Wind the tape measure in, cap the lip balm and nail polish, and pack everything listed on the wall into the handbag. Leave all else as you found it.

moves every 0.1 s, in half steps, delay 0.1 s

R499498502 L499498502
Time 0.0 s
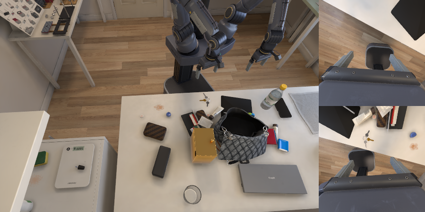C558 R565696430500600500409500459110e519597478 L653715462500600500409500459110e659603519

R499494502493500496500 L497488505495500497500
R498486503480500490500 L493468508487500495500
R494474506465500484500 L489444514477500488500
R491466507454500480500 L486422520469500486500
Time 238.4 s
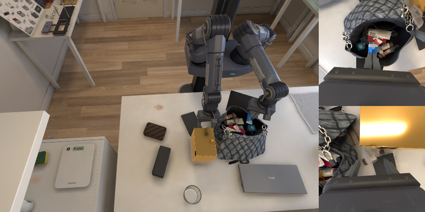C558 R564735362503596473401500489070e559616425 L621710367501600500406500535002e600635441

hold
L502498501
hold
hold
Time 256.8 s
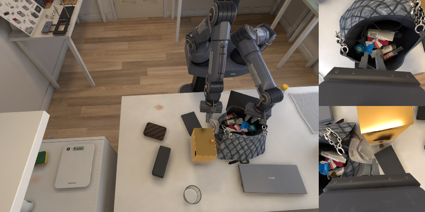C558 R566726368501593464401505509002e564608435 L621720366501600500406500535022e599639439

hold
hold
hold
hold
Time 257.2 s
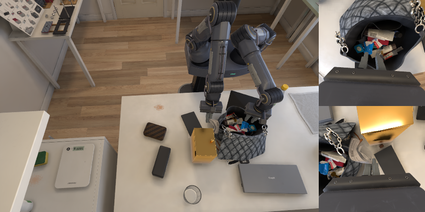C558 R566726368501593464401505509002e564608435 L621720366501600500406500535022e599639439

hold
hold
hold
hold
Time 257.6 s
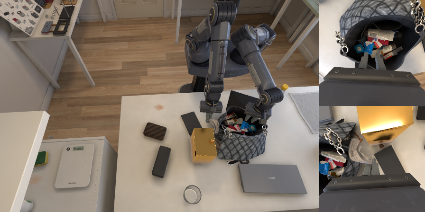C558 R566726368501593464401505509002e564608435 L621720366501600500406500535022e599639439

hold
hold
hold
hold
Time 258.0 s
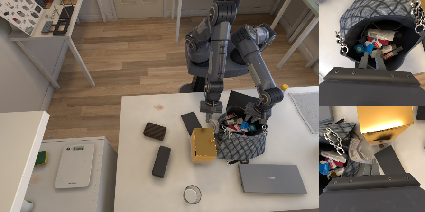C558 R566726368501593464401505509002e564608435 L621720366501600500406500535022e599639439

hold
hold
hold
hold
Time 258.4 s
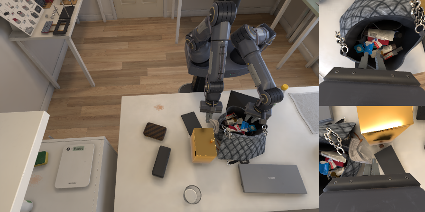C558 R566726368501593464401505509002e564608435 L621720366501600500406500535022e599639439

hold
hold
hold
hold
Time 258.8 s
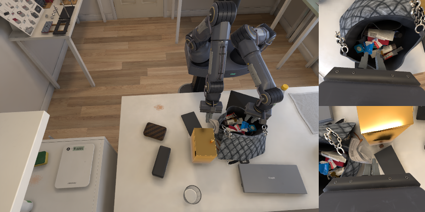C558 R566726368501593464401505509002e564608435 L621720366501600500406500535022e599639439

hold
hold
hold
hold
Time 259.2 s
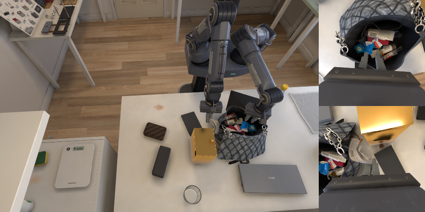C558 R566726368501593464401505509002e564608435 L621720366501600500406500535022e599639439

hold
hold
hold
hold
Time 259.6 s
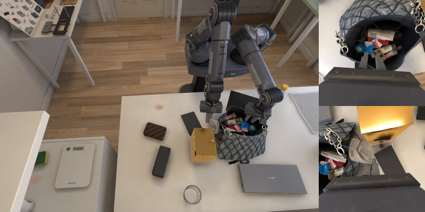C558 R566726368501593464401505509002e564608435 L621720366501600500406500535022e599639439

hold
hold
hold
hold
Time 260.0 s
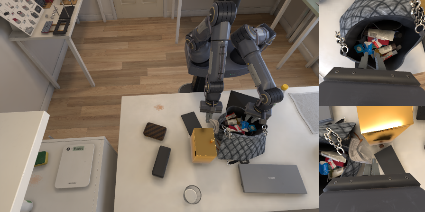C558 R566726368501593464401505509002e564608435 L621720366501600500406500535022e599639439

hold
hold
hold
hold
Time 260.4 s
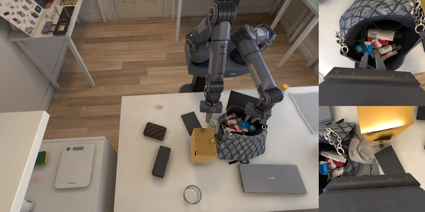C558 R566726368501593464401505509002e564608435 L621720366501600500406500535022e599639439

hold
hold
hold
hold
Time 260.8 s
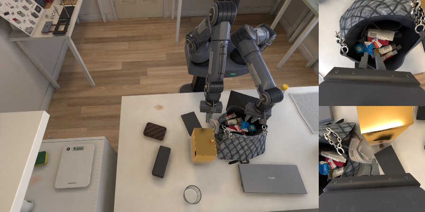C558 R566726368501593464401505509002e564608435 L621720366501600500406500535022e599639439

hold
hold
hold
hold
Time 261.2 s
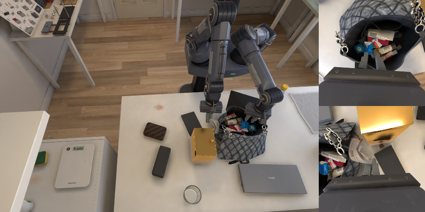C558 R566726368501593464401505509002e564608435 L621720366501600500406500535022e599639439

hold
hold
hold
hold
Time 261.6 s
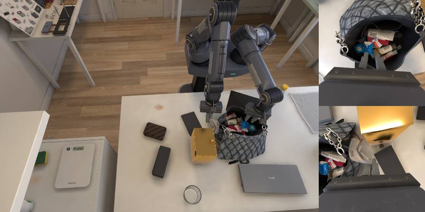C558 R566726368501593464401505509002e564608435 L621720366501600500406500535022e599639439

hold
hold
hold
hold
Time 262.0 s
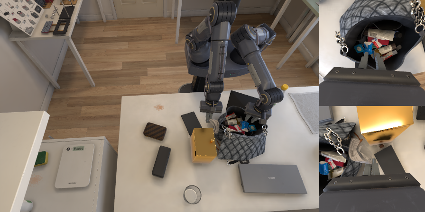C558 R566726368501593464401505509002e564608435 L621720366501600500406500535022e599639439

R499470502 L501474503
R502440501 L506450510499494502497
R506410501499494502500 L526452543499472502500
R515398502501484503500 L544472578500448500500
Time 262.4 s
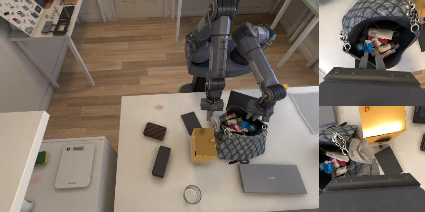C558 R567716368502593464400505508002e563603442 L623713370500600500404500527022e599634442

R536416503503460502500 L555488598500436500500
R559448503507434504500 L560496606501430498497
R569480502509420505500 L562502607501428498500
R574496500508416507500e485518466 L562504607501428498497
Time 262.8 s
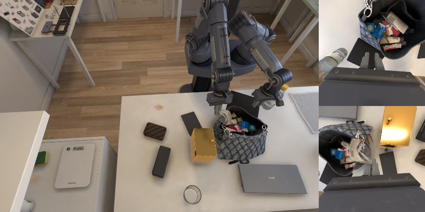C558 R577703368512595471406502467002e555600446 L635711391500600500402500478016e594629453

R575502503507414509500 L564504611500428500500
R574504505507416509500 L564504608500428500497
R568510503505422508500 L562504607503428499500e477526512
R562516502505428508500 L561510609503428499497e458576489
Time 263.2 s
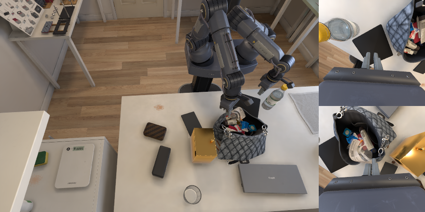C558 R592704368520597486441501420002e556605437 L649712413500600500426500432010e591630460

R547526503501446505500 L555536598501436498500e460598465
R533530503500464504500 L545564580500446500497e481586449
R515520502499482502500 L530590551500466500500e498566445
R506506501 L519600527501484498500e505560449
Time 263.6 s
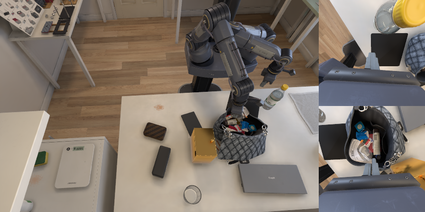C558 R599710368519598493466500406002e558610431 L658725429500600500457499410000e586647451

L508586514501492498500e504548463
R501498503500500500500 L504556509e505538475
L501528505
hold
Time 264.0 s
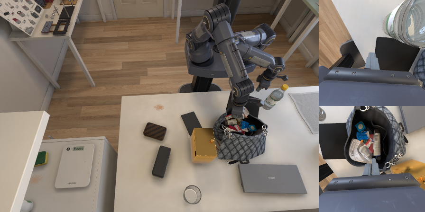C558 R599710368520598493467500406002e558610431 L659738431501600500461500408000e586655446

hold
hold
hold
hold
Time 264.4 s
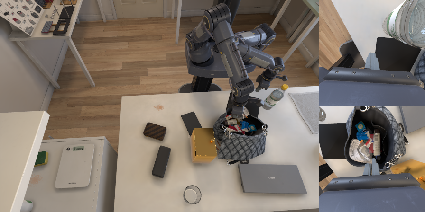C558 R599710368520598493467500406002e558610431 L659738431501600500460500408000e586655446

L500500500
hold
L499500502
hold
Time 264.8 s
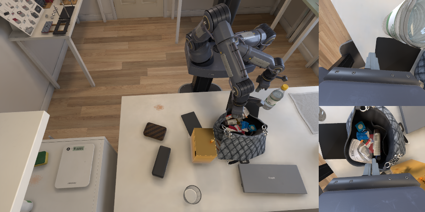C558 R599710368520598493467500406002e558610431 L659738431500600500460500408000e586655446

hold
R504520500
R508544498
R507566500
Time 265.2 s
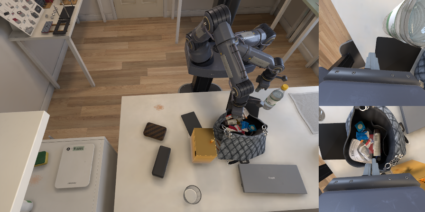C558 R600714368520598493467500406002e559612429 L659738431501600500460500408000e586655446

R502578501
R499578502
R499568502
R501554503
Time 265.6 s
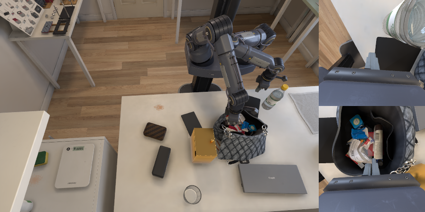C558 R600730367520598493467500406002e562619422 L659738431501600500460500408000e586655446

R501540503500500500530
R501520503
hold
hold
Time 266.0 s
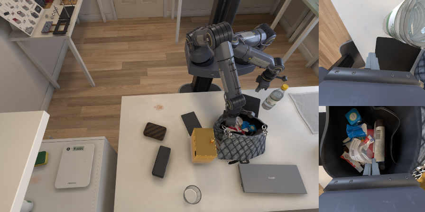C558 R600736367520598493467500406007e562622420 L659738431500600500460500408000e586655446

hold
hold
hold
hold
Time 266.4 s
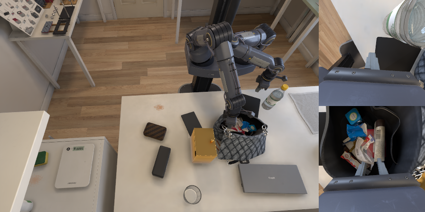C558 R600736367520598493467500406032e562622420 L659738431500600500460500408000e586655446

hold
hold
hold
hold
